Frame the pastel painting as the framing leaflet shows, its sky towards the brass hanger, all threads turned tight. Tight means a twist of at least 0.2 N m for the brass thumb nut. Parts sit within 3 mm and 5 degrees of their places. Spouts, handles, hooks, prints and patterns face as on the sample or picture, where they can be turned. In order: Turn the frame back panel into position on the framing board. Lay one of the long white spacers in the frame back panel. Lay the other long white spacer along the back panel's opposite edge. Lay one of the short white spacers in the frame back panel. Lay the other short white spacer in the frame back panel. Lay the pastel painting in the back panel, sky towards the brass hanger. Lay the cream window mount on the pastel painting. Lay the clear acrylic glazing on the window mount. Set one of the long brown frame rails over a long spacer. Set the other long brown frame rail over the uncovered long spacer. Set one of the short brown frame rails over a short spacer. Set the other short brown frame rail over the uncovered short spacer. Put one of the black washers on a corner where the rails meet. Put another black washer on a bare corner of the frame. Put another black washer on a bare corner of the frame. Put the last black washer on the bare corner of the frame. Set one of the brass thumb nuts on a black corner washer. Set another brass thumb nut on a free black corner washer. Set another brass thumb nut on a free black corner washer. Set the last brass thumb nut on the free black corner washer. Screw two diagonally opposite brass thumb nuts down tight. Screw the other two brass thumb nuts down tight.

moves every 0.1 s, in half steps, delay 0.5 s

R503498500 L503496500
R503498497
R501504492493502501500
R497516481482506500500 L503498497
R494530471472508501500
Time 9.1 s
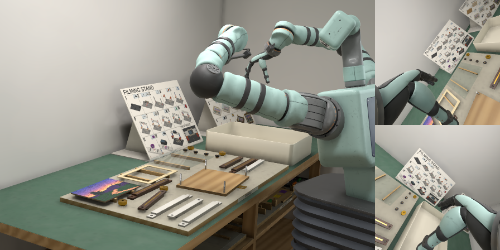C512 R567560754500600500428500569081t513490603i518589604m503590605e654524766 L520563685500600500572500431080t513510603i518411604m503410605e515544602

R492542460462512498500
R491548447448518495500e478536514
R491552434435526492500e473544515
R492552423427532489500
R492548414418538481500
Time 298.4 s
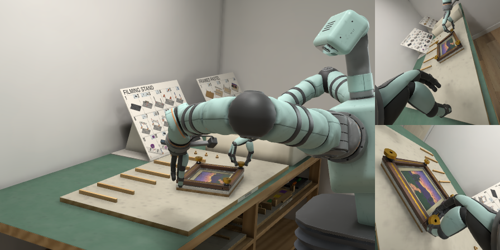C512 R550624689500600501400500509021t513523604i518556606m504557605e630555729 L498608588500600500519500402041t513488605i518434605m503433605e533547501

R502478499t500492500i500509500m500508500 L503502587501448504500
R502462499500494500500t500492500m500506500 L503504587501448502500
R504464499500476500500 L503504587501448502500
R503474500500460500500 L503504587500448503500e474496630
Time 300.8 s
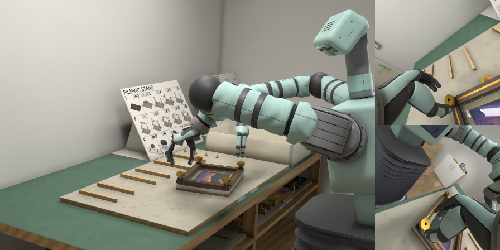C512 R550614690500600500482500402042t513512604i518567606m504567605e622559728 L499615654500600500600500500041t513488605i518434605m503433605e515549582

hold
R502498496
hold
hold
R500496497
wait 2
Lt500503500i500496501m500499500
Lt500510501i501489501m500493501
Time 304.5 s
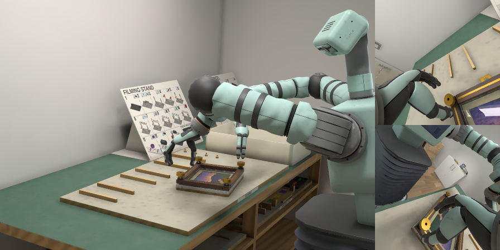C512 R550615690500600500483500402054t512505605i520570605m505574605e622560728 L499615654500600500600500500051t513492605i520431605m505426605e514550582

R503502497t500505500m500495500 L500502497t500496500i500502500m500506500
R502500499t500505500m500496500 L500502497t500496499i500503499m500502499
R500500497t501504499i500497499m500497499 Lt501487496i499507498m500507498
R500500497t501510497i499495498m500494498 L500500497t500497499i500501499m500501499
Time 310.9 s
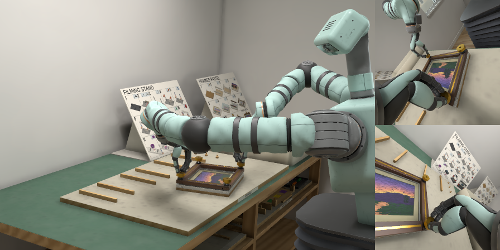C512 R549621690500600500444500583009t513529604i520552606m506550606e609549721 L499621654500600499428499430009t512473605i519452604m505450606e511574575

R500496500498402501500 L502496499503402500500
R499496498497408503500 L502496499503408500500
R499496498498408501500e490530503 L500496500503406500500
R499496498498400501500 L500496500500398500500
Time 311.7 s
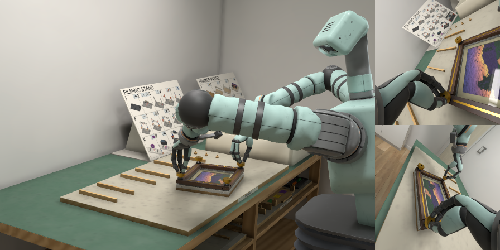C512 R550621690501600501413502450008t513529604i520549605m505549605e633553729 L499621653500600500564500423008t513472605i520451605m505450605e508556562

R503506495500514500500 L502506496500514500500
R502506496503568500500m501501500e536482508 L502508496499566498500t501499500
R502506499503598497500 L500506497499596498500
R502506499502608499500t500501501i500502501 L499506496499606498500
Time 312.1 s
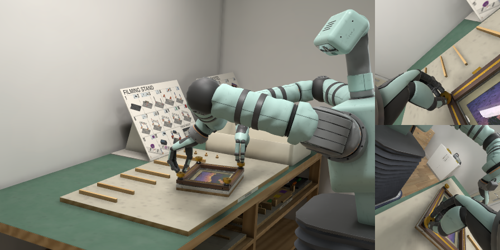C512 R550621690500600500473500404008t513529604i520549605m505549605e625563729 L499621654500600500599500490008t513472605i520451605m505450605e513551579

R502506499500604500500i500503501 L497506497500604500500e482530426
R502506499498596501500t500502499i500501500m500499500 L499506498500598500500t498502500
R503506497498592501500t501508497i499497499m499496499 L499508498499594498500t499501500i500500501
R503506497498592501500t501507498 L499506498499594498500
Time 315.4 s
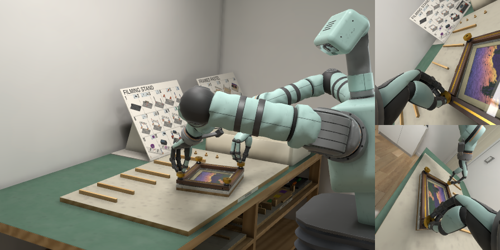C512 R550621690501600501423502437008t512529605i520549606m505550605e633556730 L499620653501600500576500435008t513471605i520450606m505450606e509554565

R502506496502562499500 L502506496500562500500
R502506499502596499500i501501500 L502506496499594498500
R503506500502608499500i501502500e551456507 L500506497499606498500e474534417
R503506500500604500500i501503500 L500506497500606500500t498502500i499502499
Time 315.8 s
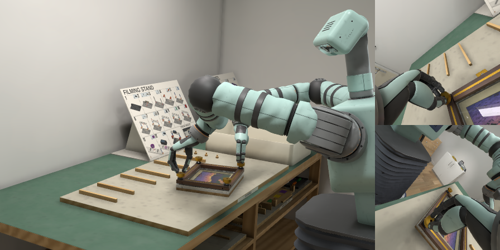C512 R550621690500600500481500402008t512529605i520549606m505550605e623565728 L499621654500600500600500497008t513471605i520450606m505450606e514550582

R503506497498596501500 L499506496500598500500t498503500i499503499
R503506497498592501500 L497506497499592498500
R503504497500594500500i500503501 L499504498500594500500t498504501i499504499m501499500
R502504496498596501500m500500501 L499504498500596500500t498504501e495564488
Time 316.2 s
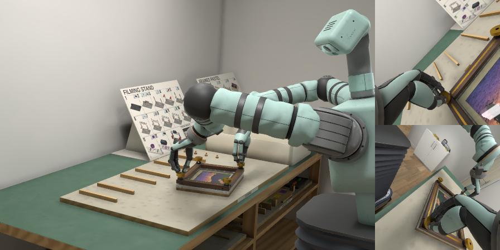C512 R550621690501600501436501423008t512528605i520548605m505550605e629562730 L499621654500600500587500451007t514469604i521448606m505451605e511553573

R502504496498600501500 L496504498500600500500i499504499m501498501
R500504497498606501500t500501499i500503502m500501501 L497504497502606499500i500504499
R500504497498608501500i501503502 L499504498502608499500t500499500m500498501
R500502497501604502500e400478460 L499502498502606499500
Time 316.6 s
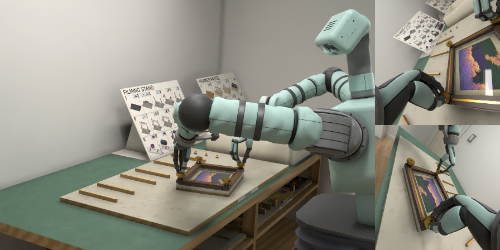C512 R550621690501600501401501485008t512529605i520549604m505550605e634555730 L499621654500600499532499405007t513470604i520449606m505452605e508558561

R500498497501570502500 L499498498502574499500t501498500i499504499
R500494497t501501500 L499492498m500497502
R502492496500470500500t501501500i501504501 L502492499501470502500
R503494495500422500500i500502500 L503494497500420503500i499505498
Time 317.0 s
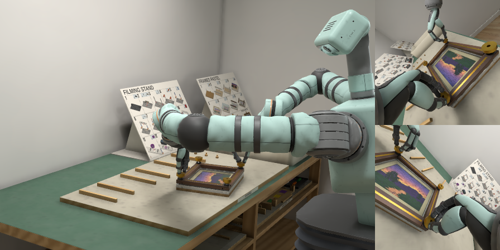C512 R550621690500600500419501559008t512528605i520548605m505548605e623556728 L499621654500600499457499410010t512473605i520449606m506451605e508571563

R505496496498400501500i499499499 L503494495500398500500i500499500m500501500e485470424
R504496499498392501500i499498499 L502496496503394500500m499502499
R504498499498394501500 L502498499503396500500i501497501
R503498500498400501500i500499500 L502498499502400499500m500501499
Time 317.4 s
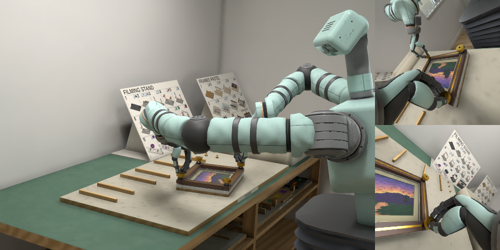C512 R550621690500600500446500584009t513529604i520551606m505550605e609552722 L499621654500600499426500432008t512471605i520451605m506449606e511574576

R502498499498402501500t500499500 L500496500502404499500
R500496500498404501500 L500496500503406500500
R497496500498406501500 L502498499501404502500
R499496498498400501500e476542502 L502498499500398500500
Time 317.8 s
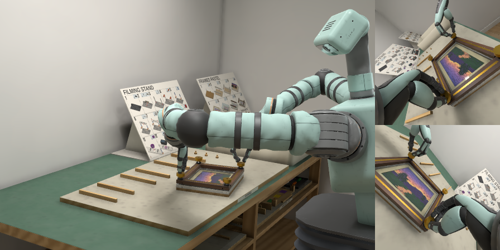C512 R550621690502600501403501525008t513530604i520550605m505550606e627556729 L499621653499600499493499400007t513471605i519452605m505450606e508567560

R502496496498394501500 L500496500500394500500
R502496496496392501500 L500496500500392503500e531472595
R500498494497410500500 L502498499500408503500
R500504494500452500500 L502502499498450501500
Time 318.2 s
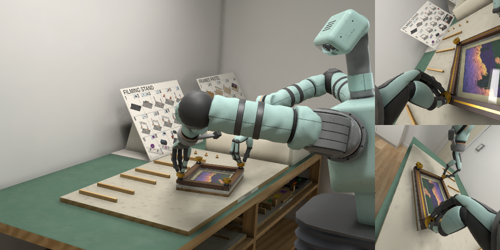C512 R550621690502600501411502454008t513529604i520550605m505550606e634556730 L499621653500600500561499421008t513471605i520451605m506451605e509557562

R502506496501502502500 L502506496497502500500
R502506496502556499500 L502506496499556498500
R502506499502594499500 L502506496499594498500
R502506499502608499500t500501500 L499506496500606500500e471534414
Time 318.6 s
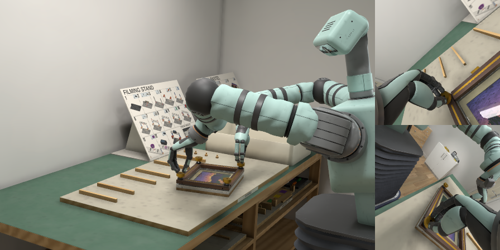C512 R550621690500600500470500405009t513529604i520550605m505550606e626564729 L499621654500600501599500487008t513471605i520451605m506451605e513551578

R503506500500606500500 L499506496500606500500t498502500
R503506500500600500500 L499506498499602498500t498503500
R503506497500594500500 L499506498499598498500
R503506497498594501500 L499506498499596498500t500501500i499500500
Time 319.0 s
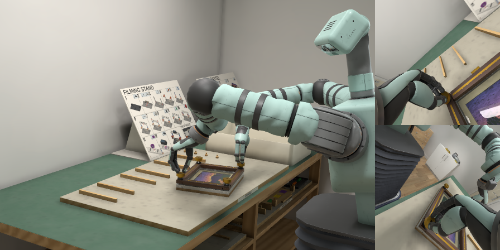C512 R550621690500600500455500411008t513528604i520549605m505549605e625565729 L499621654500600500596500472006t514469604i520451605m506451605e513551579

R503506497497598503500i501502501 L497506500500596500500e495564488
R502506499498602501500e443504491 L497506500500600500500t500499500
R500504497498606501500 L499504498500606500500
R500504497498608501500 L499504498502608499500
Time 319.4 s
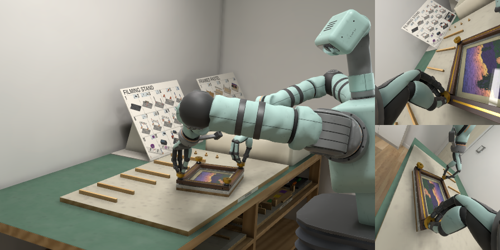C512 R550621690501600502405502468008t513529604i520549605m505550605e634557730 L499621653500600499548499412008t512471604i520450605m506451605e509557563

R500504497500604500500 L499504498502606499500
R500500497501570502500i500503501 L502500499502572499500i501500500
R502494496t500500501 L502494499
R503492497500470500500 L502492499500470500500i501500501
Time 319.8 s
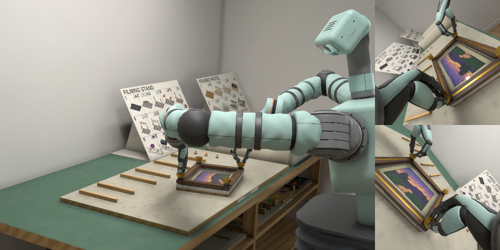C512 R550621690501600500409500541008t513529604i520549605m505550605e627557729 L499621653499600499476499403008t512472604i519450605m506451605e508567561

R503494497500422500500t501500500i500501500e574520534 L503492497501420502500
R506496498498400501500i500499500 L505494496501398502500
R506496498498394501500 L503496497501394502500i500500499
R503496497498394501500 L502498499501398502500
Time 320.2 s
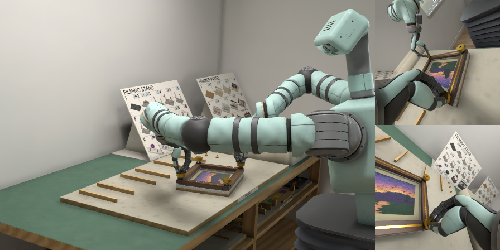C512 R550621690500600500449500586008t512529604i520549605m505550605e610555723 L499621654500600500424500435008t513471604i520451605m506451605e511574575

R502498499498398501500i500499499 L502498499502402499500e500436494
R500498500498402501500 L502498499502404499500
R500496500498406501500 L500498500503404500500
R500496500498406501500 L500494500503402500500
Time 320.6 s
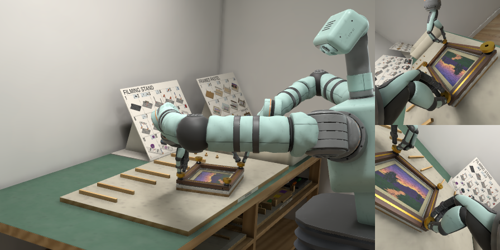C512 R550621690501600500410501544009t513529605i520551606m505550606e622557728 L499621653499600499474498404008t512471604i520450606m506451605e508571563

R499496498498400501500 L500494500501398502500
R500496497497394503500 L500496500498394501500
R502496496496392501500 L500498500498392501500e531476595
R500496494497408500500 L502496499500410503500
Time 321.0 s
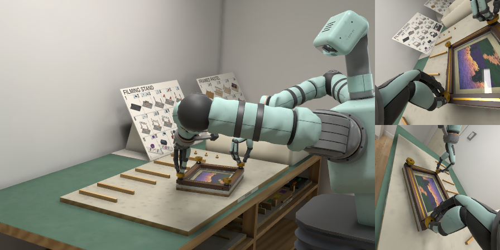C512 R550621690502600501405502470008t513529604i520549605m505550606e634557730 L499621653500600499546499411008t512471604i520450605m506451605e508558560

R500496494500450500500 L500496497500450503500
L502496496
hold
hold
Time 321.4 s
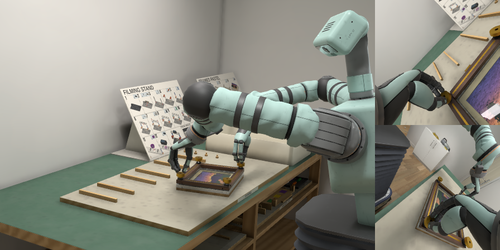C512 R550621690500600501452501412008t513529604i520549605m505550606e630562730 L499621654501600500595499469008t512471604i520450605m506451605e511552573

hold
R500498500500500500500
R500498500 L502500499
hold
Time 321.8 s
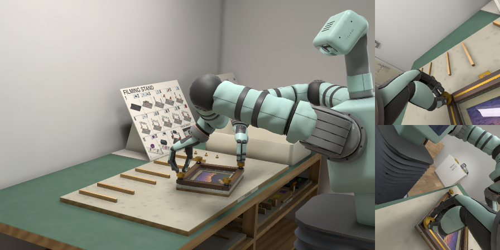C512 R550621690500600500483500402008t513529604i520549605m505550606e622566728 L499620654499600500600501500008t512471604i520450605m506451605e515549583

hold
R502504499 L500504497
R502508499500508500500 L502510499500508500500
R502506499500546500500e526490506 L502508499499546498500
